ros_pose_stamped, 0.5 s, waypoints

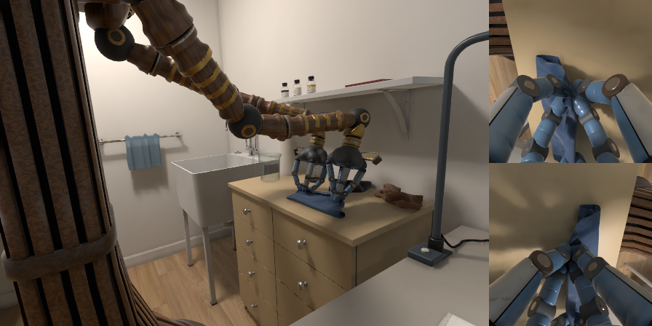R 685 -214 199, -37 0 -93, -65 71 26, 0, tips 0 -10 183, 13 3 185, 0 9 183, -13 -2 184. L 681 -55 193, -37 0 -93, 66 70 -26, 6, tips 0 14 177, 14 0 177, 1 -12 177, -13 0 177. Base. Camera 0 -781 494, 48 86 -18, 86 -50 -7
right_pose: {position: {x: 0.6848, y: -0.2136, z: 0.1987}, orientation: {x: 0.373, y: -0.908, z: -0.071, w: 0.176}}
right_gripper: {position: 0.0000}
right_thumb: {thumb_x: 0.0000, thumb_y: -0.0096, thumb_z: 0.1827}
right_index: {index_x: 0.0127, index_y: 0.0026, index_z: 0.1847}
right_middle: {middle_x: 0.0000, middle_y: 0.0091, middle_z: 0.1833}
right_ring: {ring_x: -0.0129, ring_y: -0.0023, ring_z: 0.1843}
left_pose: {position: {x: 0.6810, y: -0.0555, z: 0.1929}, orientation: {x: -0.378, y: -0.906, z: 0.072, w: 0.174}}
left_gripper: {position: 0.0064}
left_thumb: {thumb_x: 0.0000, thumb_y: 0.0135, thumb_z: 0.1771}
left_index: {index_x: 0.0136, index_y: -0.0002, index_z: 0.1769}
left_middle: {middle_x: 0.0006, middle_y: -0.0125, middle_z: 0.1766}
left_ring: {ring_x: -0.0126, ring_y: 0.0003, ring_z: 0.1766}
base: {forward: 0.0000, left: 0.0000, turn_left: 0.000}

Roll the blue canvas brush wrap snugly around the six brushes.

right_pose: {position: {x: 0.6875, y: -0.2144, z: 0.1942}, orientation: {x: 0.372, y: -0.904, z: -0.078, w: 0.194}}
right_thumb: {thumb_x: 0.0000, thumb_y: 0.0065, thumb_z: 0.1741}
right_index: {index_x: -0.0115, index_y: -0.0005, index_z: 0.1729}
right_middle: {middle_x: 0.0004, middle_y: -0.0115, middle_z: 0.1729}
right_ring: {ring_x: 0.0097, ring_y: 0.0004, ring_z: 0.1723}
left_pose: {position: {x: 0.6835, y: -0.0559, z: 0.1885}, orientation: {x: -0.376, y: -0.903, z: 0.079, w: 0.191}}
left_gripper: {position: 0.0038}
left_thumb: {thumb_x: 0.0000, thumb_y: 0.0124, thumb_z: 0.1770}
left_index: {index_x: 0.0118, index_y: 0.0001, index_z: 0.1756}
left_middle: {middle_x: -0.0003, middle_y: -0.0110, middle_z: 0.1757}
left_ring: {ring_x: -0.0116, ring_y: 0.0004, ring_z: 0.1763}
